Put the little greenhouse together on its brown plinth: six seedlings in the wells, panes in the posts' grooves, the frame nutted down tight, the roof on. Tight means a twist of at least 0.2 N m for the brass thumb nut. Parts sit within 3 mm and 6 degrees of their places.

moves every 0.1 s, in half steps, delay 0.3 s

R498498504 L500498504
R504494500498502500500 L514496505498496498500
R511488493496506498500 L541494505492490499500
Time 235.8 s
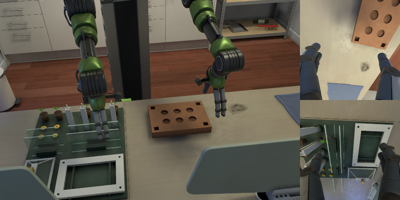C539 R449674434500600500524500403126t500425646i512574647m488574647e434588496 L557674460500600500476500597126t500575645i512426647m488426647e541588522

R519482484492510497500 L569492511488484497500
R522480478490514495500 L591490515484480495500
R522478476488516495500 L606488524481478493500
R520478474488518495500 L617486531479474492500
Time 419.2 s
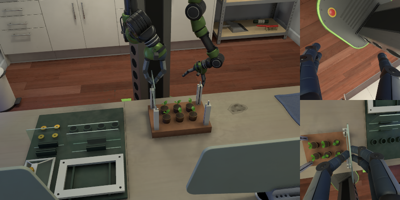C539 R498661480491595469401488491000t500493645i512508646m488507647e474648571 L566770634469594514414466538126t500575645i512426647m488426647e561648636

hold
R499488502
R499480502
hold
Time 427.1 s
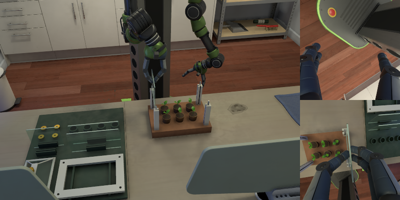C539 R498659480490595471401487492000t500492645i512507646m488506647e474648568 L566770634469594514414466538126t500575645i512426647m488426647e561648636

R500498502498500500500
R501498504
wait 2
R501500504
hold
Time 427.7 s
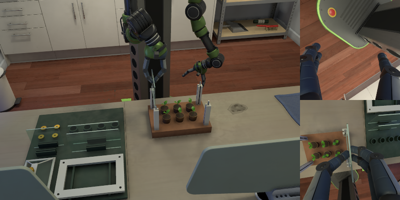C539 R498659480490595470401487492000t500492645i512507646m488506647e474648569 L566770633469594514414466538126t500575645i512426647m488426647e560648636

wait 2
R499498502500498498500
R499498502500496498500
R499500502500496500500
R499502502
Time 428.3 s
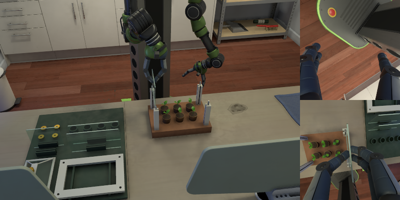C539 R498659481490595470401487491000t500492645i512507646m488506647e474648569 L566770634469594514414466538126t500575645i512426647m488426647e560648636

R500504502
R500506502
R500508502
R499508502
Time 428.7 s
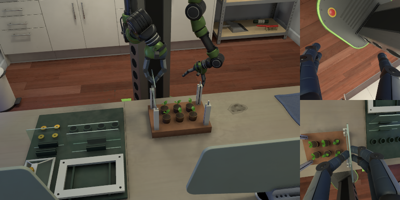C539 R498659481491595470401487490000t500492645i512507646m488506647e474648569 L566770634469594514414466538126t500575645i512426647m488426647e561648636

R499506502
hold
hold
hold
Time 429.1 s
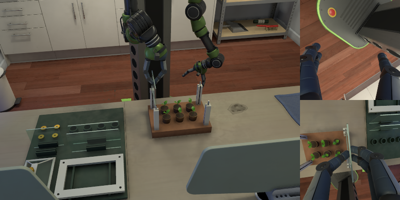C539 R498661481491595470401487490000t500492645i512507646m488506647e474648570 L566770634469594514414466538126t500575645i512426647m488426647e561648636

R499492502
R499484502
R499482502
hold
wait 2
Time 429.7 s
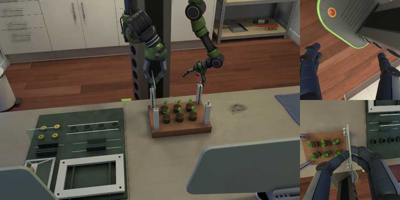C539 R498660481491595470401487490000t500492645i512507646m488506647e474648569 L566770633469594514414466538126t500575645i512426647m488426647e561648636

hold
R500500502498500499500
R500500502496502499500
R501502504494504499500
R501504504
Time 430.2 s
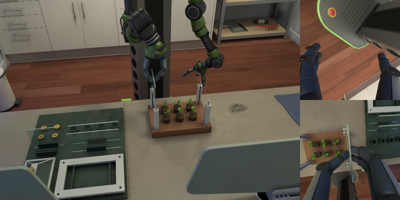C539 R498659481491595470401487490000t500492645i512507646m488506647e474648569 L566770634469594514414466538126t500575645i512426647m488426647e560648636

R501504504
R500504502
R500506502
R500510502
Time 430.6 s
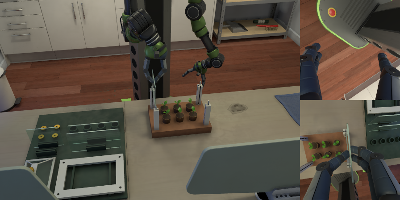C539 R499660481491594467401487492000t500492645i512507646m488506647e474648571 L566770634469594514414466538126t500575645i512426647m488426647e560648636

hold
R499498502
hold
hold
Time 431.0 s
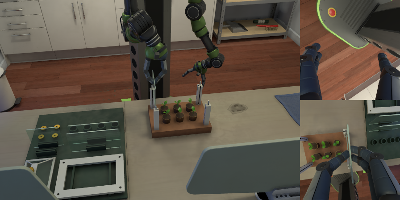C539 R499661481491594467401487492000t500492645i512507646m488506647e473648572 L566770634469594514414466538126t500575645i512426647m488426647e561648636

hold
hold
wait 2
R500492502
R500484502
